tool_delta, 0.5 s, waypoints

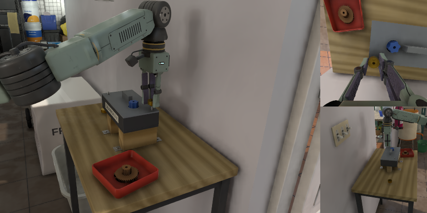R -14 280 741, 0 100 0, -56 0 83, 27. Camera 1214, 1 38 93, 100 -3 0

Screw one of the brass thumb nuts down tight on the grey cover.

R500500510500500500494
